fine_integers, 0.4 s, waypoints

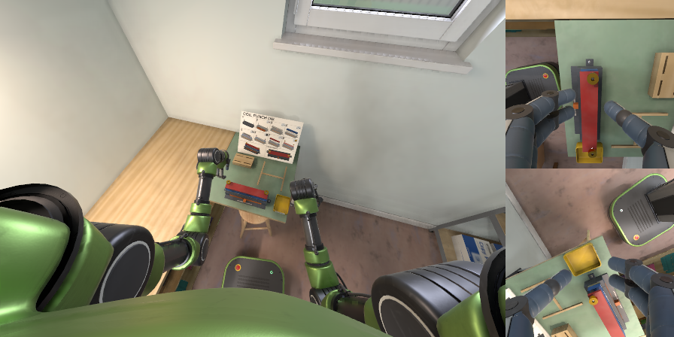R 440 -170 255, -1 -1 -100, -87 49 0, 43, tips 0 -30 145, 12 30 147, -12 30 146. L 564 220 232, -1 0 -100, 96 -26 0, 34, tips 0 26 145, 12 -25 147, -12 -25 147. Base. Head 7 57. Camera 102 9 1016, 54 7 -84, 12 -99 0
43973,-16962,25531,15802,-27026,78,4297,0,-3023,14497,1151,2991,14656,-1152,2978,14633,56396,21986,23224,-24954,-19078,108,3384,0,2598,14538,1152,-2504,14654,-1152,-2489,14682,0,0,0,1237,9963

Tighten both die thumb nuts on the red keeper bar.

49067,-8366,18351,21650,-22776,16,1527,0,-1003,14054,1151,1308,14359,-1152,1309,14346,56838,21904,13362,-23686,-20604,-68,3432,0,2634,14532,1152,-2575,14648,-1152,-2472,14641,7,-1,-4,1241,9962
